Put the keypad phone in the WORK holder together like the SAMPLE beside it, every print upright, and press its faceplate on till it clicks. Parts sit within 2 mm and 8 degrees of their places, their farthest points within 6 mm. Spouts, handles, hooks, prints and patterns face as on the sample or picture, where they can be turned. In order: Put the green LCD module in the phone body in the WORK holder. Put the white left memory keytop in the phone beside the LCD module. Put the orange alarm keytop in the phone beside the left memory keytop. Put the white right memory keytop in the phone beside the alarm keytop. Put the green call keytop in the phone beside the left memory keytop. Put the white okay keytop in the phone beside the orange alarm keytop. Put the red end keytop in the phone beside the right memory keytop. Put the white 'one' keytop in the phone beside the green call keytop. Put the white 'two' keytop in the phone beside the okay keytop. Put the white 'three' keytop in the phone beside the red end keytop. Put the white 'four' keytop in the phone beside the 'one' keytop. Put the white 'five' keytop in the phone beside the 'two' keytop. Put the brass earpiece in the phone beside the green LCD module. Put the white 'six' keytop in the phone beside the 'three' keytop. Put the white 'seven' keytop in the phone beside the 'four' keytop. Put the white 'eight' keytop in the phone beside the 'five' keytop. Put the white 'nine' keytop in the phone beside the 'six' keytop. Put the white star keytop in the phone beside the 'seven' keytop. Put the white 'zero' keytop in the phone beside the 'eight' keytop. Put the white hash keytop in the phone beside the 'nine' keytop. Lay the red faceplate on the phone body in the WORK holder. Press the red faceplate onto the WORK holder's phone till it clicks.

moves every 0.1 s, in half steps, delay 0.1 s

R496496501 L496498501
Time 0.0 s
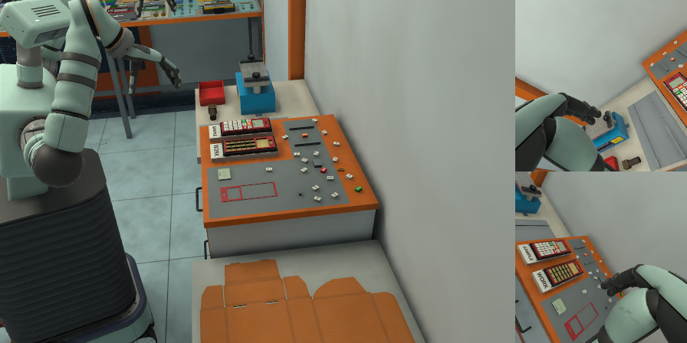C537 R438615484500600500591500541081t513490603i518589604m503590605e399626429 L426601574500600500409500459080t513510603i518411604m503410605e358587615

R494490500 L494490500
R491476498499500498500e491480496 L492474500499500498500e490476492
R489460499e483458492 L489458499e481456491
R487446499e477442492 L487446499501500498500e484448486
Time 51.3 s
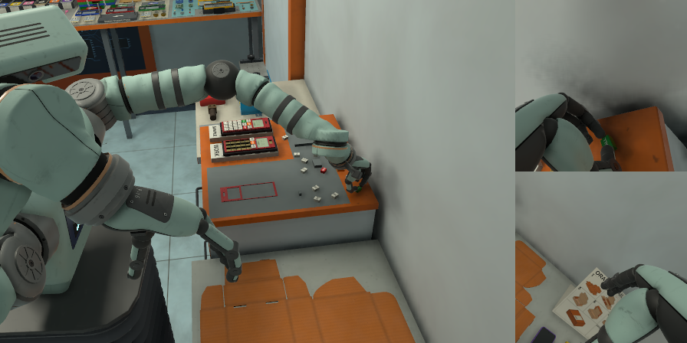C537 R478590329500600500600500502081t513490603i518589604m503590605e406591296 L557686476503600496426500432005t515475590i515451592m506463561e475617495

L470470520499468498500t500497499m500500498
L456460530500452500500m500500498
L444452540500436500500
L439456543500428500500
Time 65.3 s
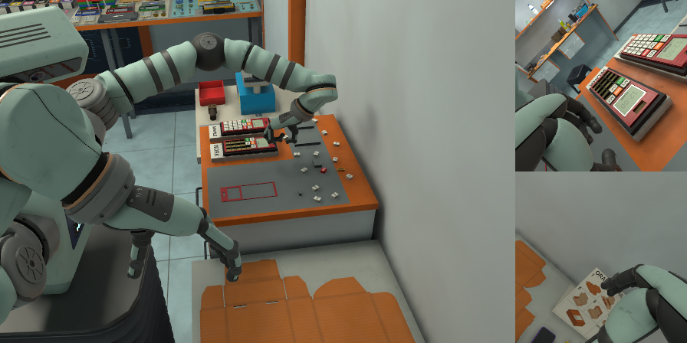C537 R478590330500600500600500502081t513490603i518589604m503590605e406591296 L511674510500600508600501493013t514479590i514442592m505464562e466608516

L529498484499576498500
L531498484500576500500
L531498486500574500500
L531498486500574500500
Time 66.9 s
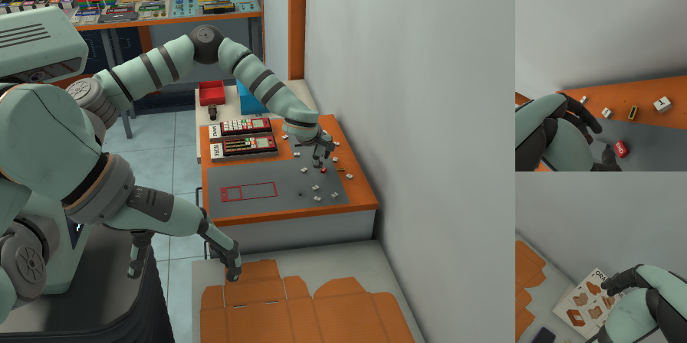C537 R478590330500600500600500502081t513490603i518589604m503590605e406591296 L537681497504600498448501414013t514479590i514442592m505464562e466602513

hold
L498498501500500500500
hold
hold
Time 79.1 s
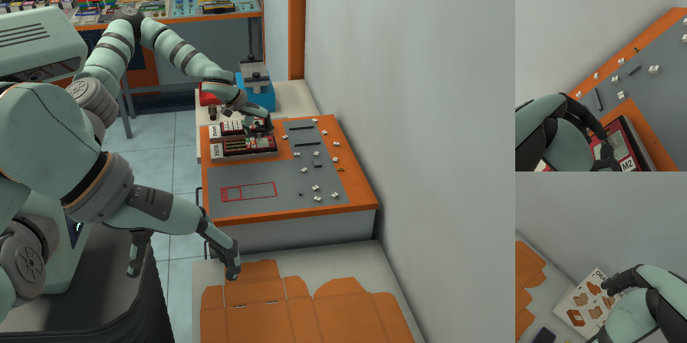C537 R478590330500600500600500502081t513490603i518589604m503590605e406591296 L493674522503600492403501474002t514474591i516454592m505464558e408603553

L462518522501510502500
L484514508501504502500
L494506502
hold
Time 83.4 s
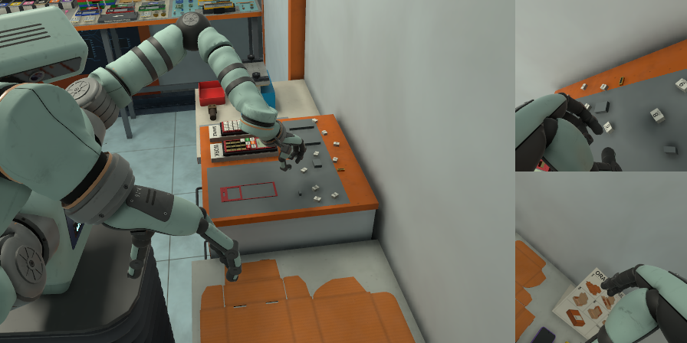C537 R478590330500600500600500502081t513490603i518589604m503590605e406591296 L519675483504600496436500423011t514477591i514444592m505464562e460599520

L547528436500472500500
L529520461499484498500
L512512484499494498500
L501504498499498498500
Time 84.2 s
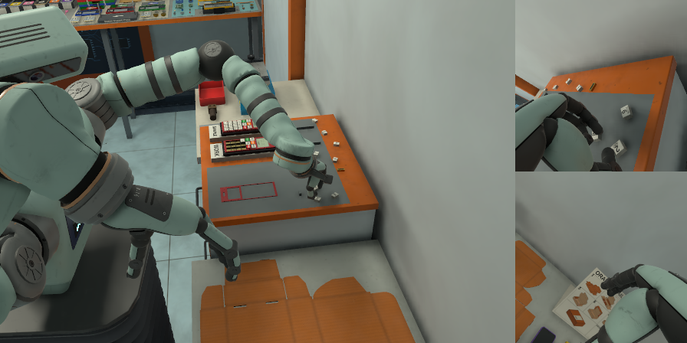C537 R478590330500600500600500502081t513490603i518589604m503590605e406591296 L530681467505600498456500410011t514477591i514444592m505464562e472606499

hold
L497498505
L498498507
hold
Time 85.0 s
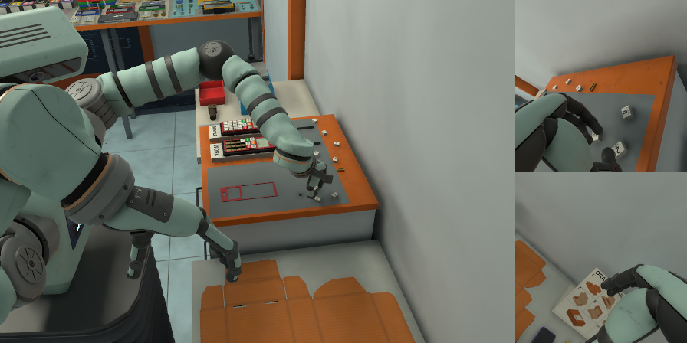C537 R478590329500600500600500502081t513490603i518589604m503590605e406591296 L530681468505600498456500410011t514477591i514444592m505464562e472606499

L496514501500498500500
L498514501
L498512501
L498508501
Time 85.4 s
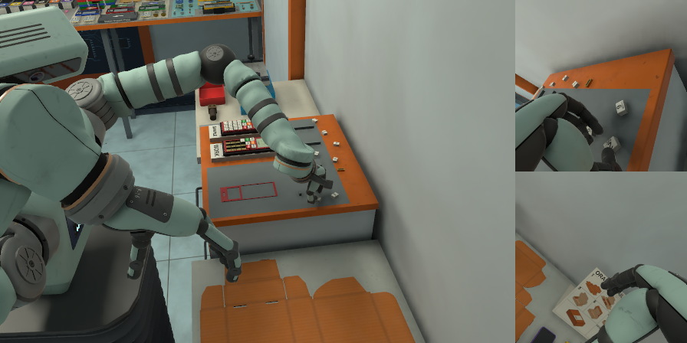C537 R478590329500600500600500502081t513490603i518589604m503590605e406591296 L530685467505600498456500410011t514477591i514444592m505464562e473608498

hold
L499500502
hold
hold
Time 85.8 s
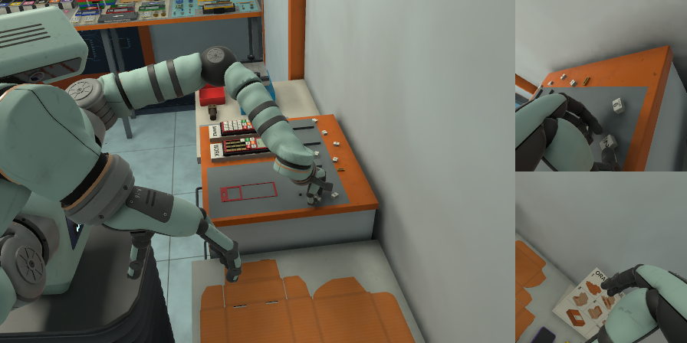C537 R478590329500600500600500502081t513490603i518589604m503590605e406591296 L530686467505600498456500410011t514477591i514444592m505464562e473609498

hold
Lt501495500i501505500
hold
Lt500496500i500505500
Lt500498500i500505500
Li501505500
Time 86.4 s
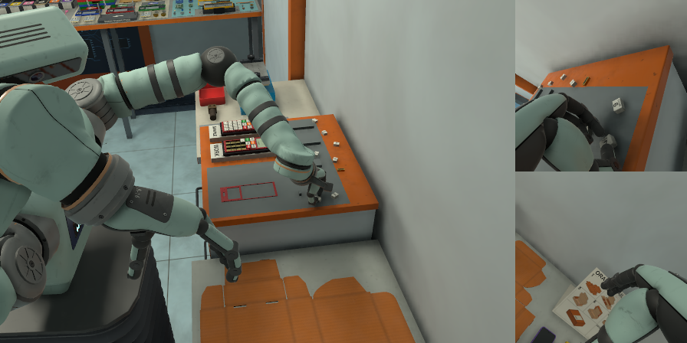C537 R478590329500600500600500502081t513490603i518589604m503590605e406591296 L530686467505600498456500410004t515473591i515449592m505464562e473610498

Lt500499500i501506500
Lt500502499i500501499
Lt500500498i500502498m500500499
L497496503500498500500m500500498
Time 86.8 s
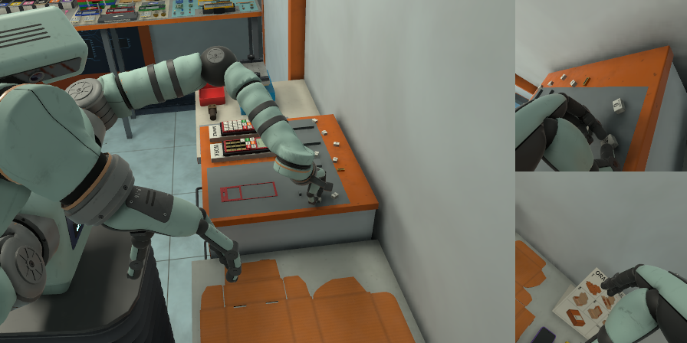C537 R478590329500600500600500502081t513490603i518589604m503590605e406591296 L530686467505600498456500410002t515473591i516453592m505464562e473609498

L493492506500494500500t500497499i500503499m500500497
L484482517500484500500
L471468532500466500500m500500498
L458458546499448498500m500500498
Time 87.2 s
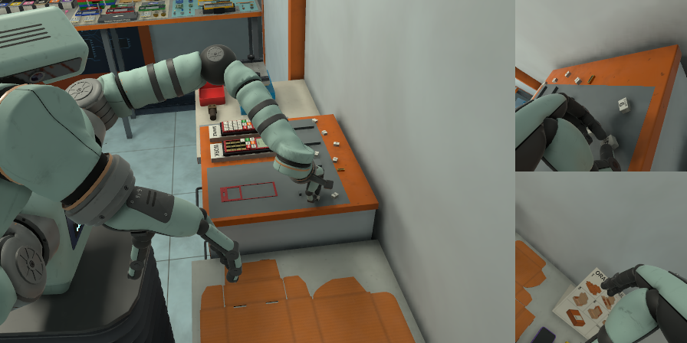C537 R478591329500600500600500502081t513490603i518589604m503590605e406591296 L529685469505600498462500408002t514474590i515453592m505464560e473608499

L449452557499434498500
L443458565500426500500
L441470567500424500500
L441482567500422500500
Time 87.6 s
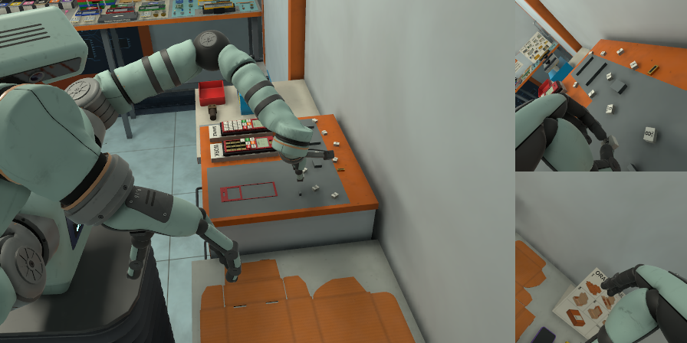C537 R478590329500600500600500502081t513490603i518589604m503590605e406591296 L519676480507600500508500400002t514474590i515453592m505464558e469602504

L439492568500422500500
L439498568502422501500
L442498569502422501500
L442498569500422500500
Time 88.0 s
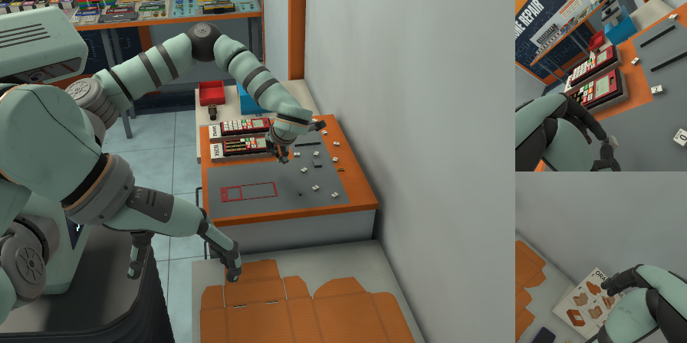C537 R478591329500600500600500502081t513490603i518589604m503590605e406591296 L506674495507600505561500421002t514474590i515453592m505464558e464601515

L439500568500422500500
L441500565502424501500
L443500565502424501500
L447506559501430502500
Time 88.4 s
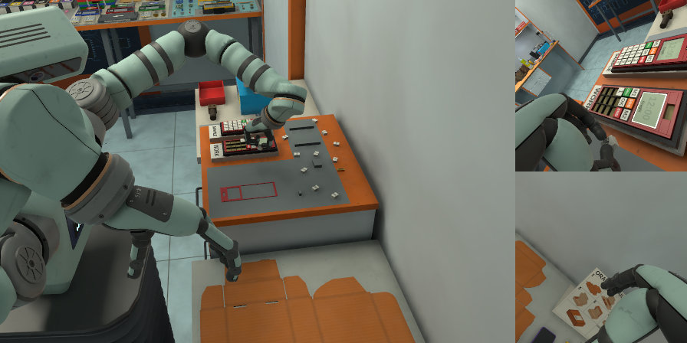C537 R478590330500600500600500502081t513490603i518589604m503590605e406591296 L493674509503600508595500468002t514474590i515453592m505464558e455604529

L456514551500442500500
L468516537502460499500
L480512520502478501500
L491506506500490500500
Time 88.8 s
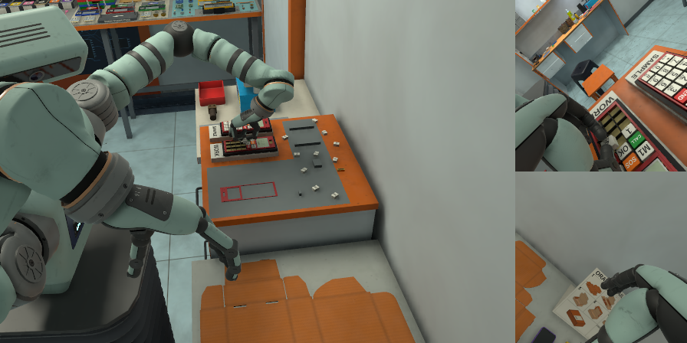C537 R478590330500600500600500502081t513490603i518589604m503590605e406591296 L484677521499600510599500512002t514474590i515453592m505464558e445609540

L496500501
hold
hold
hold
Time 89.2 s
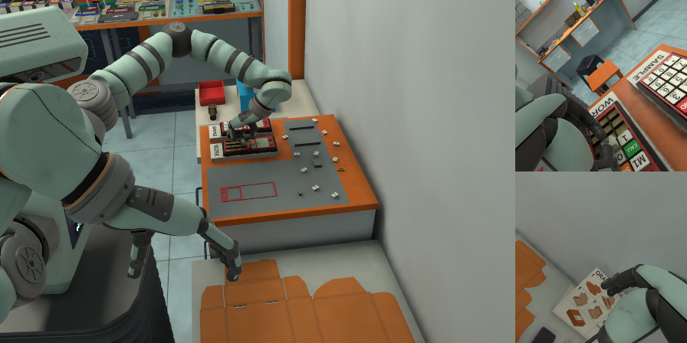C537 R478590330500600500600500502081t513490603i518589604m503590605e406591296 L483678521499600509599500517002t514474590i515453592m505464558e443609541

hold
hold
L498498499
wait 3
L500498500500498500500
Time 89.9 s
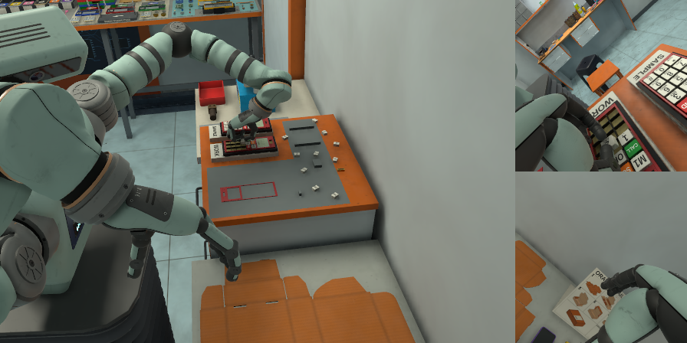C537 R478590330500600500600500502081t513490603i518589604m503590605e406591296 L483678521499600509599500517002t514474590i515453592m505464558e444609541

L499500498500496500500
L498502499
L498504501
L498504501
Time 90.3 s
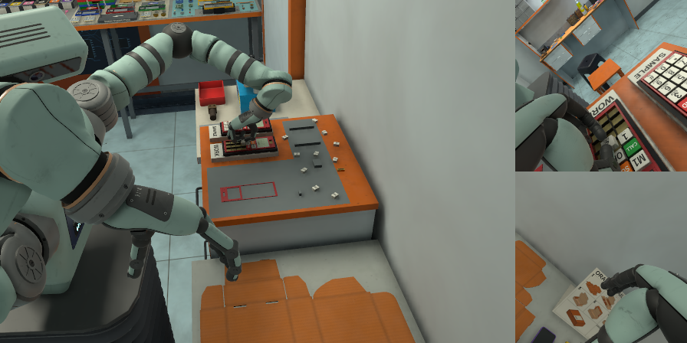C537 R478590330500600500600500502081t513490603i518589604m503590605e406591296 L483679521498600510598500518002t514474590i515453592m505464558e444610541

L498502501
L498500501
L498500501
hold
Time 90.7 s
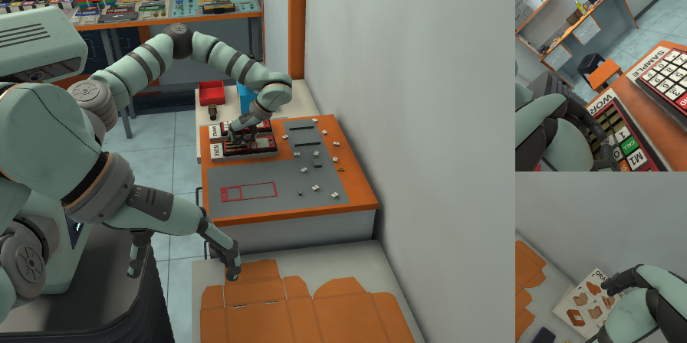C537 R478590330500600500600500502081t513490603i518589604m503590605e406591296 L483680521498600509598500518002t514474590i515453592m505464558e444610541

hold
Lt500498499i500502499
L498496499t500499500i500501500
L498494499t500501500i500499500
L498494501t500502500i500498500
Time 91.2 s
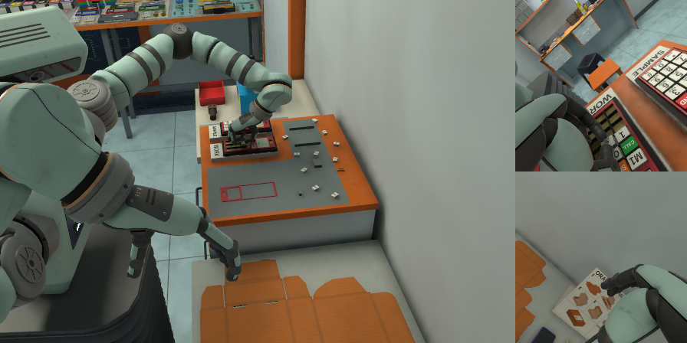C537 R478590330500600500600500502081t513490603i518589604m503590605e406591296 L483680521498600509598500518002t514474590i515453592m505464558e444610541

L500490500500504500500t500503500i500497500
L506484500500510500500t500506500i499491500m500500502
L518476497500524500500i499490500m500500503
L532470496500542500500t500502500m500500503
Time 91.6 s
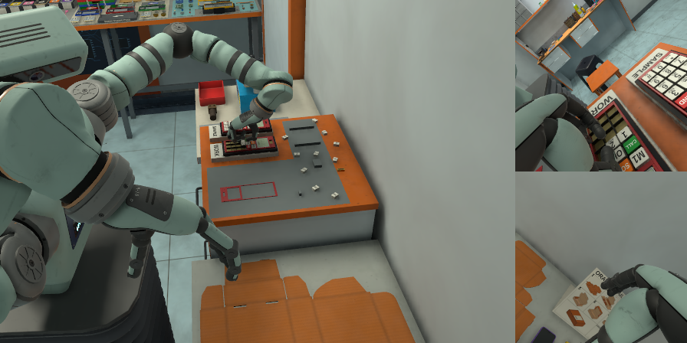C537 R478590330500600500600500502081t513490603i518589604m503590605e406591296 L484678521499600509599500515007t514477590i515450592m505464558e445609540

L546478494498558501500m500500503
L554488494498568501500
L556494493500572500500
L559496495499576498500
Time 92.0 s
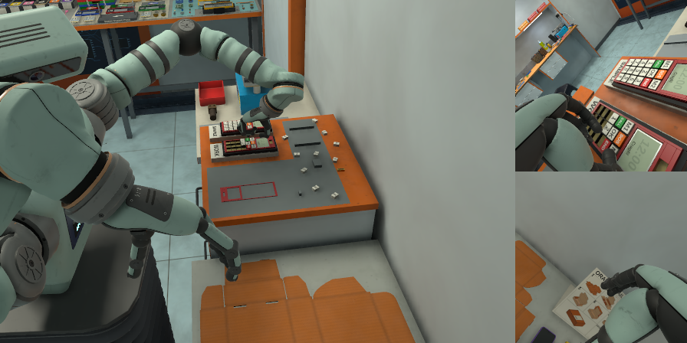C537 R478590330500600500600500502081t513490603i518589604m503590605e406591296 L494674520502600508597500474013t514479590i514442592m505464562e452605532

L559498495499576498500
L559498495500576500500
L561498494500576500500
L561498494498576501500
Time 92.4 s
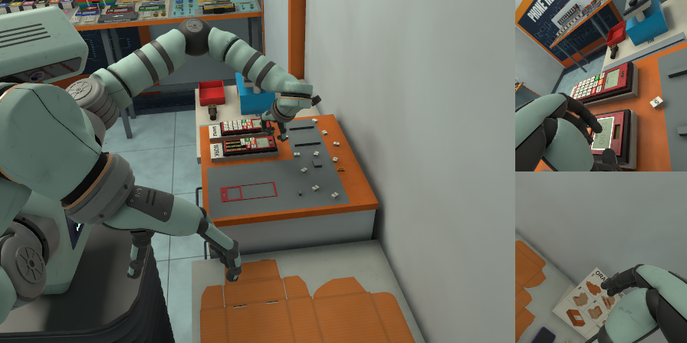C537 R478590330500600500600500502081t513490603i518589604m503590605e406591296 L507674519505600505567501426013t514479590i514442592m505464562e458602525

L559498495498576501500
L559500495499574498500
L559508495499574498500
L559518495500574500500
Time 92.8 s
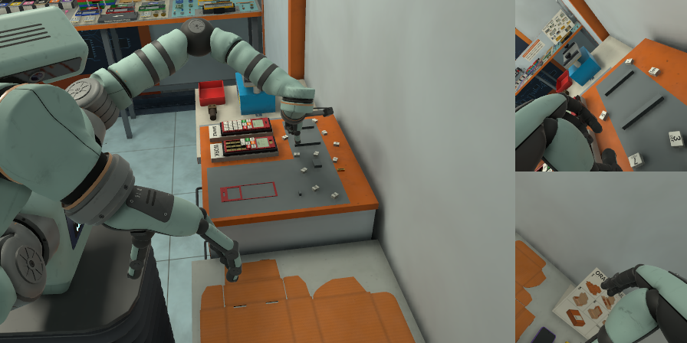C537 R478590330500600500600500502081t513490603i518589604m503590605e406591296 L521674517506600501516500401013t514479590i514442592m505464562e460601522

L551526497498564501500
L539530498498550499500
L522522498499532498500
L510512499499516498500
